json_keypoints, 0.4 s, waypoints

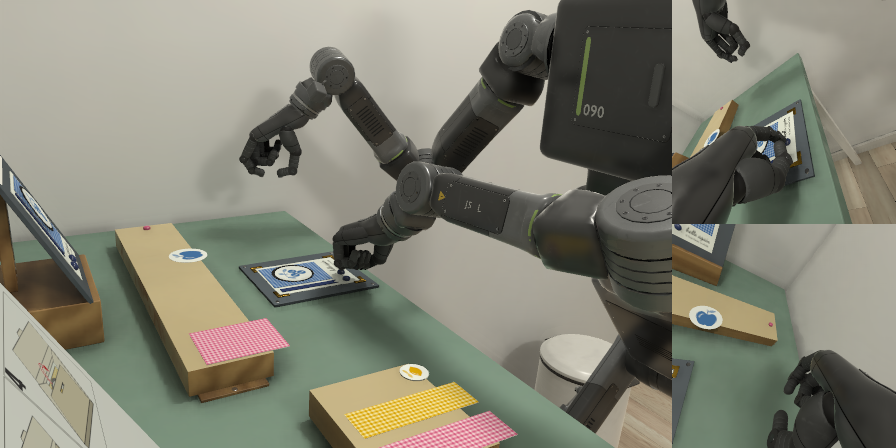R 401 -454 123, 0 0 -100, 86 -50 0, 10, tips 17 29 107, 18 65 108, 7 43 74, -10 40 66, -22 39 59. L 356 -191 16, 4 -12 -99, -26 96 -12, 0, tips 33 -78 95, 29 -108 122, 5 -41 64, -10 -38 59, -22 -38 55. Base. Camera 810 545 402, -46 -83 -32, -88 47 4
{"right": {"points": [401.4, -454.5, 243.0, 388.0, -446.8, 123.0, 414.3, -462.2, 123.0], "thumb": [17.3, 28.8, 106.8], "index": [17.6, 65.1, 108.0], "middle": [6.6, 43.3, 73.7], "ring": [-9.7, 39.8, 66.0], "little": [-21.7, 39.2, 59.3]}, "left": {"points": [351.5, -177.0, 134.8, 353.2, -181.5, 14.5, 358.3, -200.7, 16.9], "thumb": [33.0, -78.5, 94.8], "index": [28.7, -108.4, 122.2], "middle": [5.4, -40.6, 64.2], "ring": [-9.9, -37.7, 58.7], "little": [-21.7, -37.6, 54.7]}, "base": [0.0, 0.0, 0.000]}

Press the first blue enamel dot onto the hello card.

{"right": {"points": [400.1, -453.7, 243.5, 386.8, -445.9, 123.5, 413.5, -461.5, 123.5], "thumb": [17.4, 28.7, 106.8], "index": [17.6, 65.5, 107.8], "middle": [6.6, 43.3, 73.8], "little": [-21.5, 39.1, 59.3]}, "left": {"points": [352.1, -176.7, 122.8, 353.2, -181.5, 2.5, 358.2, -200.7, 4.9], "thumb": [33.0, -78.4, 94.8], "index": [28.9, -110.9, 120.8], "middle": [5.4, -40.6, 64.1], "ring": [-9.9, -37.7, 58.6], "little": [-21.5, -37.7, 54.6]}, "base": [0.0, 0.7, 0.000]}
